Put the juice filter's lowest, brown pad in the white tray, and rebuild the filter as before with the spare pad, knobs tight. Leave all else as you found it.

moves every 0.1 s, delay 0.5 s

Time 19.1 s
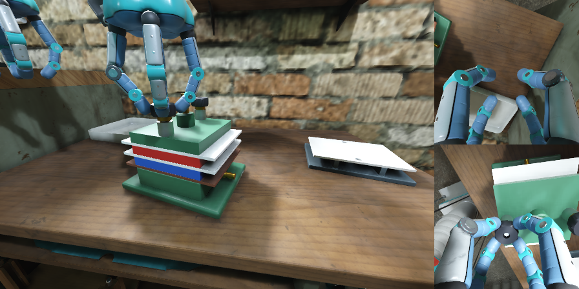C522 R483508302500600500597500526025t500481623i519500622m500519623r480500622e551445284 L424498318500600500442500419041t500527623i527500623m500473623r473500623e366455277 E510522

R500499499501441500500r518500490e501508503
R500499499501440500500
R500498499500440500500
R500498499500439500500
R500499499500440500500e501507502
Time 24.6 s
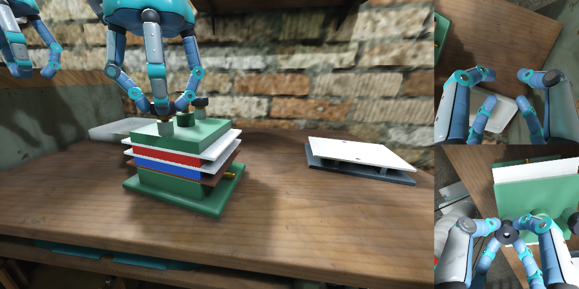C522 R483508302500600500597500526024t500481622i519500622m500519622r482500622e551444283 L424497318500600500442500419041t500527623i527500623m500473623r473500623e366455277 E510522

R499499500500440500500t500517491
R499499499500439500500e499509503
R499498499500440500500t500519489i472500482m500472482r529500481
R499498499500440500500t500522487i469500478m500469479r532500478
R499498500500440500500t500524485i466500475m500466476r534500475
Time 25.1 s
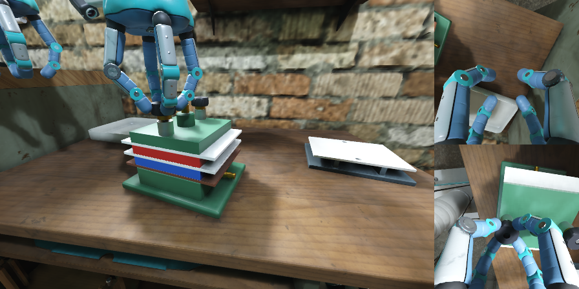C522 R483508302500600500574500567024t500481622i519500622m500519622r482500622e552448285 L424497318500600500442500419041t500527623i527500623m500473623r473500623e366455277 E510522

R499498499501439500500m500467476e499507502
R499498499501440500500
R499498499500440500500t500523485i467500476
R499498499500439500500e499505501
R499498499500440500500
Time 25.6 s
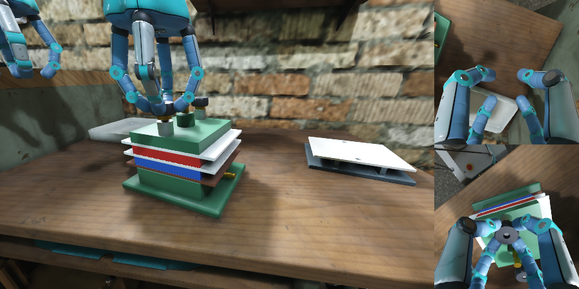C522 R483508302500600500471500596024t500482622i518500622m500518622r482500622e553454287 L424497318500600500442500419041t500527623i527500623m500473623r473500623e366455277 E510522

R499498499500440500500
R499498499500440500500
R499498499501440500500t500524485i466500475e498505501
R499498499501440500500
R499498499500439500500e501502500
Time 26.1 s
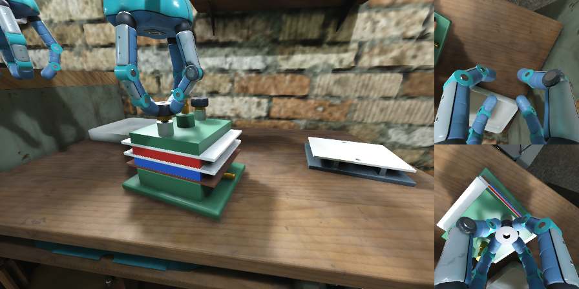C522 R483508302500600500401500515023t500482622i518500622m500518622r482500622e553457287 L424498318500600500442500419041t500527623i527500623m500473623r473500623e366455277 E510522

R499498499500440500500
R499498499500440500500
R499498499500439500500
R499498499501440500500t500518490i473500483m500473484r527500483
R499498499501440500500t500506497i490500496m500490496r510500496e500501500
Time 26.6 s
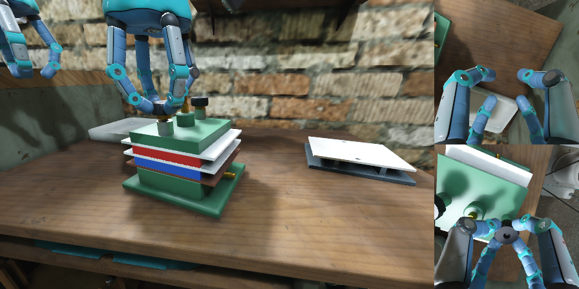C522 R483508302500600500443500418023t500482622i518500622m500518622r482500622e553460288 L424497318500600500442500419041t500527623i527500623m500473623r473500623e366455277 E510522

R499497499500447500500t500499500i501500500m500501500r499500500
R499495499500489500500t500498500i502500500m500502500r498500500
R499492499500534501500t500497500i502500500m500502500r497500500
R500491499500555500500t500496500i503500500m500503500r496500500e500492499
R500492499500560500500t500491501i510500500m500510500r490500500e499491499
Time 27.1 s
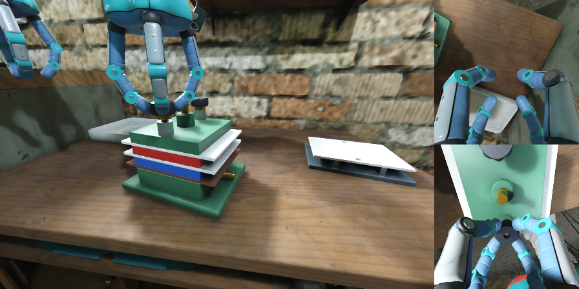C522 R483508302500600500549500413024t500482622i519500622m500519622r482500622e552463288 L424498318500600500442500419041t500527623i527500623m500473623r473500623e366455277 E510522

R500495500500561500500t500492501i509500500r491500500e500493499
R501498500500560500500t500500501i501500500m500501500r499500500e502493499
R501498499500560500500t500503500
R500499498500560500500t500503500r503500500
R499499499500561500500
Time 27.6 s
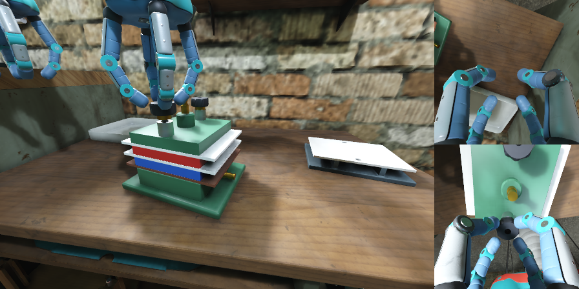C522 R483505302500600500526500403033t500477622i523500623m500523623r478500623e552460288 L424498318500600500442500419041t500527623i527500623m500473623r473500623e366456277 E510522

R500499500500560500500e501492498
R500499499500560500500
R500499499499560500500
R500499499500561501500
R500498499500560500500e500492498
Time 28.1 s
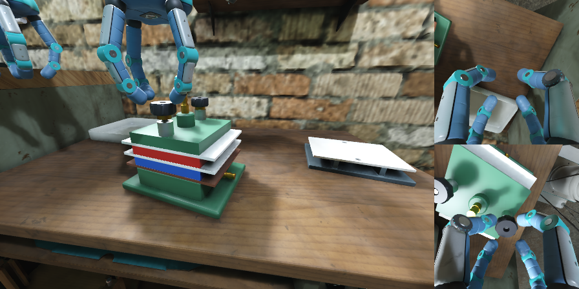C522 R483505302500600501424500435038t500475623i526500623m500526623r474500623e553457287 L424498318500600500442500419041t500527623i527500623m500473623r473500623e366455277 E510522

R500498499500561500500
R500499500500560500500e500489497
R500499500500560500500
R500499499500560501500
R500502499500560500500
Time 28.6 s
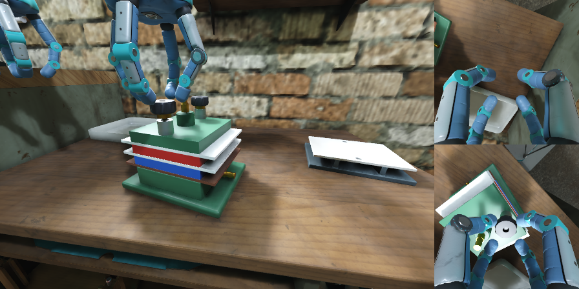C522 R483504302500600500409500541037t500475623i526500623m500525623r474500623e553453286 L424497318500600500442500419041t500527623i527500623m500473623r473500623e366455277 E510522

R500503499500560500500t500504500i497500500m500497500r503500500e499492497
R500504499500560500500t500505500i496500500m500496500
R500504499500556500500r504500500
R500503499500535500500t500504500i496500500m500496500r504500500e498495498
R500501499500514500500i496500500m500496500
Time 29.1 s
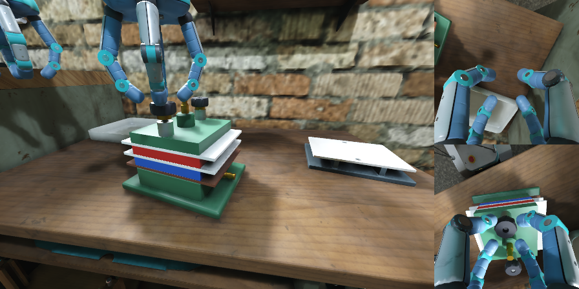C522 R483505302500600500487500599037t500475623i526500623m500525623r474500623e552450285 L424498318500600500442500419041t500527623i527500623m500473623r473500623e366455277 E510522

Rt500501500i500500501m500499500r500500501
Rt500511495i485500493m500484493r515500493
Rt500521488i471500482m500471482r529500482
Rt500524485i468500478m500468478r532500478
R500498499500486500500t500520487i473500482m500472481r527500482
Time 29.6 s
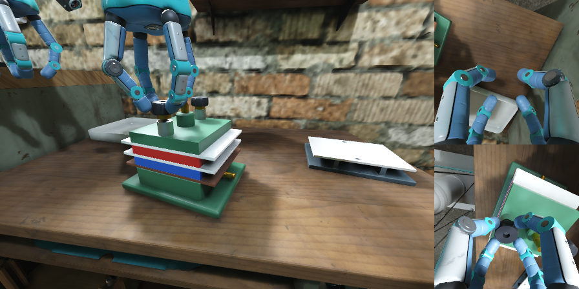C522 R483507302500600500575500566028t500480623i521500623m500521623r479500623e551446284 L424497318500600500442500419041t500527623i527500623m500473623r473500623e366455277 E510522

R500498499500462500500t500519489i474500484m500473483r526500484
R500498499500446500500i475500484r525500484e501508503
R500498499501441500500i474500483m500473482r526500483
R500498499500439500500
R500498499500439500500
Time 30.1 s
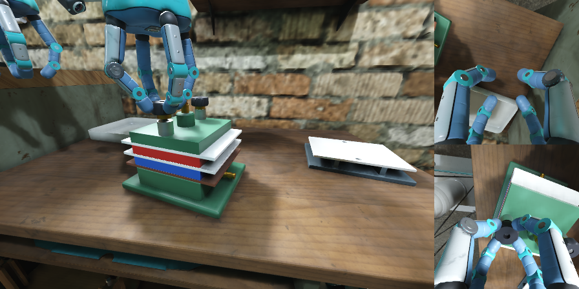C522 R483508302500600500574500567023t500483622i518500622m500518622r482500622e552446284 L424497318500600500442500419041t500527623i527500623m500473623r473500623e366455277 E510522

R500498499500440500500e501507502
R500498499500440500500
R500498499500440500500
R500498499500440500500
R500498499500440500500e500505501
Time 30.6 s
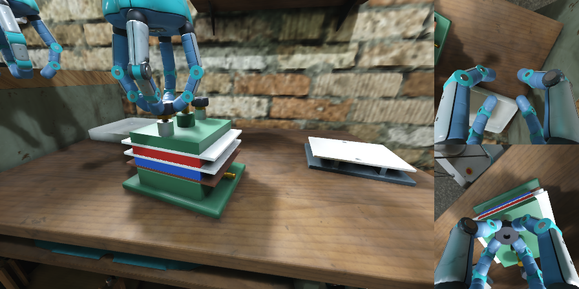C522 R483508302500600500482500598023t500482622i518500622m500518622r482500622e553452286 L424497318500600500442500419041t500527623i527500623m500473623r473500623e366455277 E510522

R499498499500439500500t500520488m500472482
R499498499501439500500
R499498499501440500500
R499498499500440500500e499505501
R499498499500440500500
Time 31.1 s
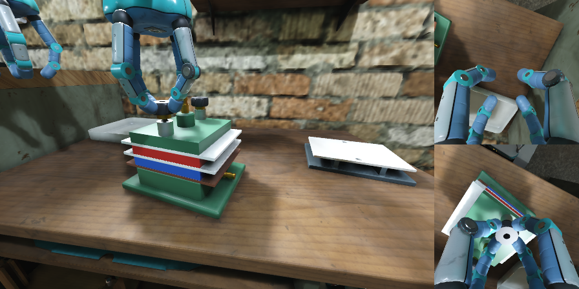C522 R483508302500600500404500527023t500482622i518500622m500518622r482500622e553456287 L424498318500600500442500419041t500527623i527500623m500473623r473500623e366455277 E510522

R499498499500439500500
R499498499500439500500e499502500
R499498499500440500500
R499498499501440501500
R499498499500440501500
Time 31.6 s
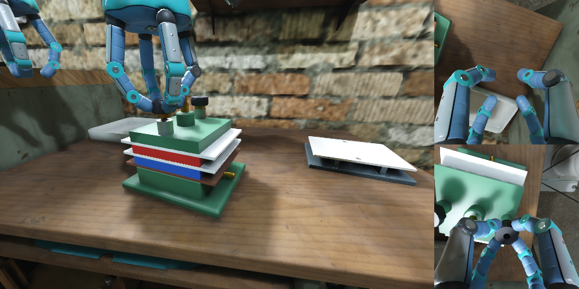C522 R483507302500600500434500425023t500482622i518500622m500518622r482500622e553459288 L424497318500600500442500419041t500527623i527500623m500473623r473500623e366455277 E510522

R499498499500440500500
R499497499501453500500e498499500
R500494499501476500500
R500493499
hold
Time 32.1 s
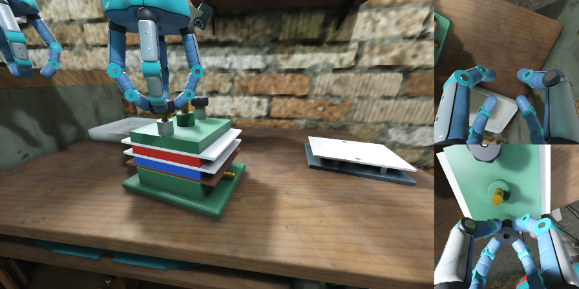C522 R483507303500600500539500408023t500483622i518500622m500518622r482500622e553462288 L424497318500600500442500419041t500527623i527500623m500473623r473500623e366455277 E510522

hold
hold
R502487499500502500500 L508499500500501500500
R507475498500504500500 L519499501500503500500
R519469497500511500500 L533499503500506500500
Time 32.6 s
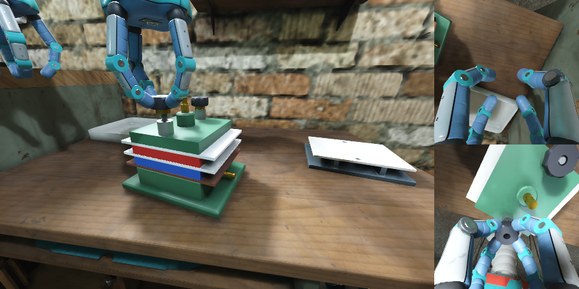C522 R483506302500600500582500442023t500483622i518500622m500518622r482500622e553461288 L424497318500600500442500419041t500527623i527500623m500473623r473500623e366455277 E510522

R531470495500519500500 L546499504500508500500
R546477493500528500500 L554499504500509500500
R557485491499534500500e557490497 L557499504501509500500
R562492490499537500500 L558500505501509500500
R563496489500539500500 L558500505500510500500e551501532
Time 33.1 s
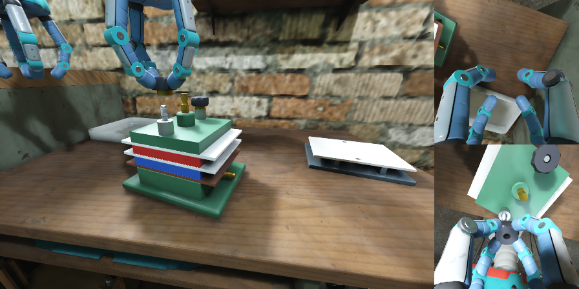C522 R486498302500600501577500436023t500483622i518500622m500518622r482500622e556457288 L432498319500600500438500421041t500527623i527500623m500473623r473500623e371457283 E510522

R562499490499539500500 L557500504500510500500
R562499490499539500500 L557500504501510499500
R562501490499538499500 L555500504500509499500
R561505490499537499500e556501466 L548500504500508500500
R560513490500537500500e552502461 L536499503501507500500
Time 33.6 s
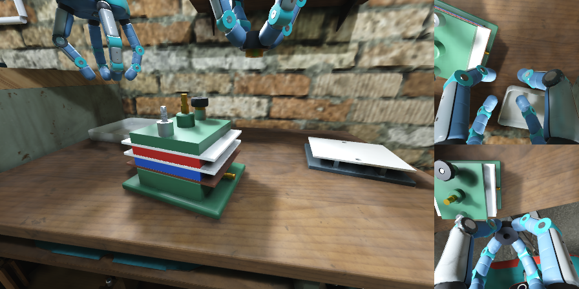C522 R516491297499600501524501403023t500483622i518500622m500518622r482500622e585453285 L462498322500600500425499433041t500527623i527500623m500473623r473500623e394460304 E510522

R558521490500536500500 L524499501501505500500
R551531492500531500500 L512498500
R544541493500527499500
R533549495499521499500
R523554496500514500500
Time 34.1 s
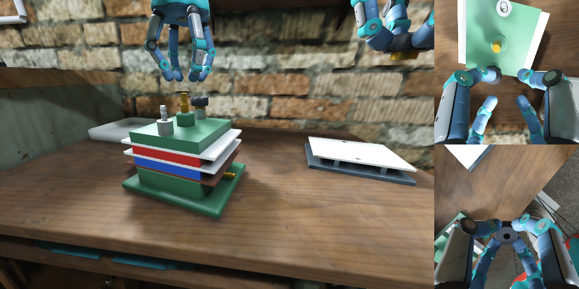C522 R550494292499600500455500411023t500483622i518500622m500518622r482500622e617454268 L489498325500600500415499447041t500527623i527500623m500473623r473500623e420460312 E510522

R514555497500508500500
R507551498500504500500e503522498
R502541499500502500500
R500527499t500516491i480500489m500477487r520500489
R500515499t500505498i493500497m500492497r507500497
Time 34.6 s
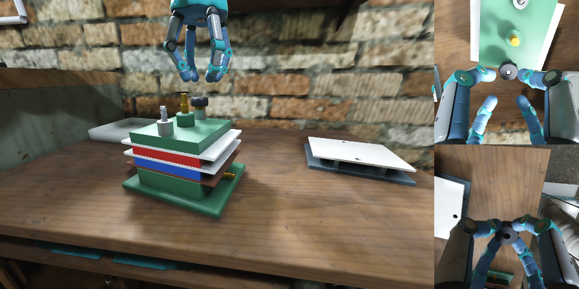C522 R571518289500600500420500440023t500483622i518500622m500518622r482500622e633465252 L492499325500600500415500448041t500527623i527500623m500473623r473500623e423460313 E510522

R500505500t500499500i501500500m500501500r499500500
Rt500498500i502500500m500502500r498500500
Rt500497500i503500500m500503500r497500500
Rt500496500i503500500m500503500r497500500
Rt500491500i509500500m500509500r491500500
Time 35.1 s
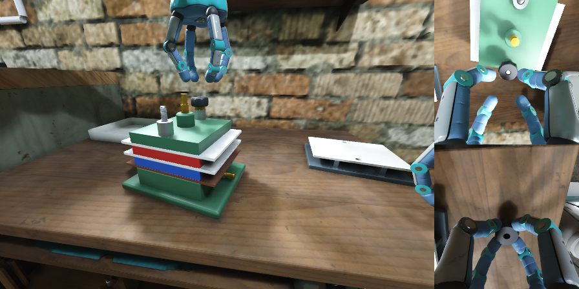C522 R573538288500600500418500443023t500482622i518500622m500519622r481500622e634474251 L492499325500600500415500448041t500527623i527500623m500473623r473500623e423460313 E510522

Ri508500501r492500501
Rt500494501i507500501m500506501
Rm500503501r497500501
R500492499 L499504498500501500500
R500480499501501500500t500499500m500501500r499500500 L497512495500503500500
R499464500500506500500i501500500r499500500 L496518495500503499500t500495500i496500500m500504500r505500500
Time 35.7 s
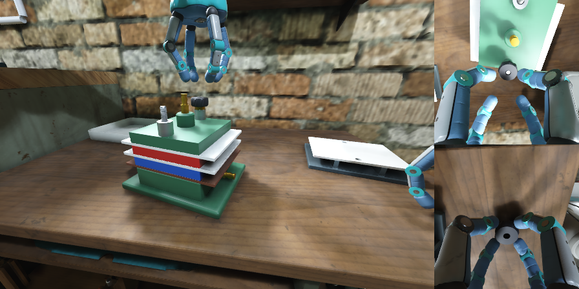C522 R573539289500600500418500443038t500474623i525500622m500526622r474500622e634474252 L492499325500600500415500448041t500527623i527500623m500473623r473500623e423460313 E510522

R498449502500514500500 L498519497
R497443504500527500500 L499514499i496500500m500504500
R495446505500541500500 L500506499t500495500i496500500m500505500r505500500
R493456506499550500500t500503499i496500499m500496499r504500499e491476507 Li496500500r505500500
R493467507499553500500t500509497i487500496m500488496r512500496e491479507 Lt500496500i496500500m500505500
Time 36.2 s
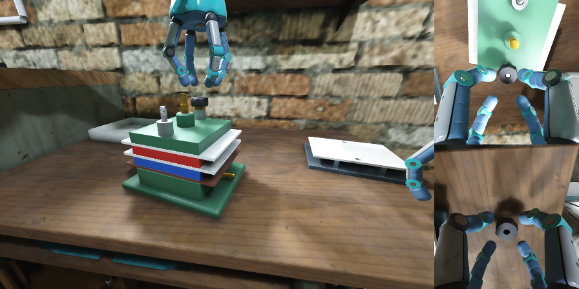C522 R573533289500600500417500445047t500470623i530500623m500530623r470500623e634470251 L491502324500600500413500450041t500527623i527500623m500473623r473500623e421463313 E510522

R493478508499554500500t500503499i495500499m500495499r505500499 L500499499500487500500t500494498i492500497m500508497r508500497
R493485508500555500500t500508497i489500496m500488496r511500496 L500499499500463501500t500483491i477500487m500523487r523500486
R493489507500555500500t500496502i506500502m500505502r494500502 L500499500500446501500t500475484i467500476m500533476r534500475e499493499
R493492507500555500500 L500499499501440500500t500479487i472500481m500529481r529500480
R493495507500551500500m500508503r492500503 L500498499501439500500i473500483m500527483r528500482
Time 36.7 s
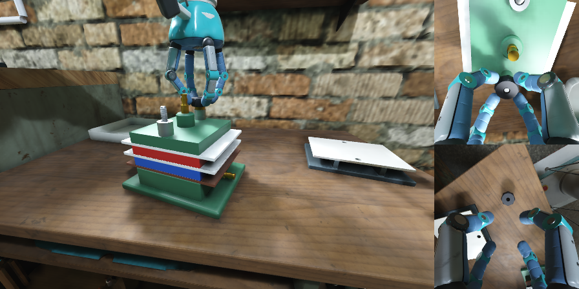C522 R571507291500600500400500509045t500471623i529500623m500529623r471500623e631457253 L491508324501600500413500451028t500521623i521500623m500479623r479500623e420466313 E510522

R495498506500541500500 L500498500500440500500t500479487i472500482m500528481r529500481
R497498503500528500500 L500498500500440500500t500478486i471500480m500530479r530500479
R498498500501513501500 L500498500501439500500i470500480r531500478
L500498500501440500500
R500499499500500500500 L500497500501440500500e500492499
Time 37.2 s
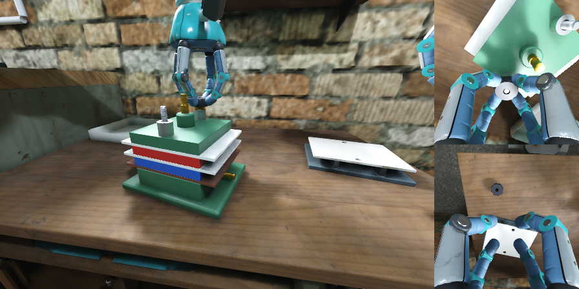C522 R567501296500600500447500585038t500473623i525500622m500525622r475500622e627453256 L491508324500600500465500406023t500518622i518500621m500482621r482500622e420464313 E510522

R500499500e500497499 L500497500500439500500
L499498500500440500500
L499497500501440500500
L499497500501440501500
L499497500500439501500
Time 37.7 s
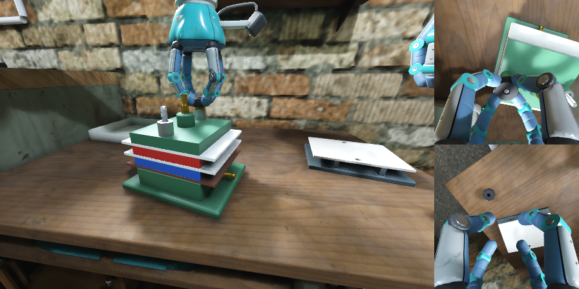C522 R566500297500600501488499599044t500471623i529500623m500528623r472500623e626452258 L491508324500600500577500436022t500518622i518500621m500482621r482500622e420461312 E510522

L499497500500439500500
L499497500501439500500e501490498
L499497500501440501500
L499497500500440501500
L499497500500439500500
